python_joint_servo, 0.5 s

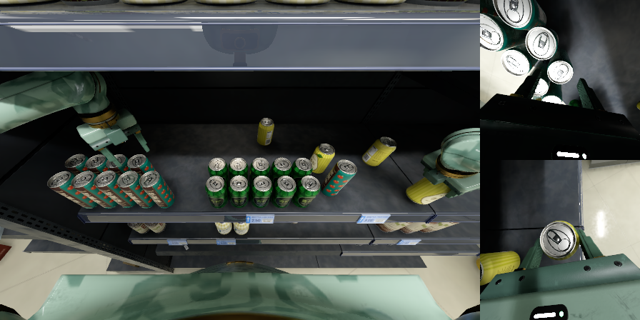R joints 51 89 -68 107 79 -97 -44, 346 -607 107, 11 -56 -82, -98 -18 -1, 65. L joints 84 64 -80 111 128 -116 131, 401 317 176, 0 0 -100, 71 -71 0, 71. Torso joints 692. Base. Head 0 50. Camera 87 -1 525, 64 0 -77, 0 -100 0
right.servo_j([0.887, 1.553, -1.184, 1.874, 1.377, -1.700, -0.763])
right.gripper.move(0.065)
left.servo_j([1.465, 1.112, -1.402, 1.937, 2.229, -2.026, 2.281])
left.gripper.move(0.071)
torso.move(0.692)
base.move(0.000, 0.000, 0.000)
head.move(0.001, 0.873)

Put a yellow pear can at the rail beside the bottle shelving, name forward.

right.servo_j([0.875, 1.563, -1.192, 1.868, 1.366, -1.686, -0.766])
right.gripper.move(0.055)
left.servo_j([1.464, 1.113, -1.402, 1.936, 2.228, -2.026, 2.280])
head.move(-0.002, 0.872)
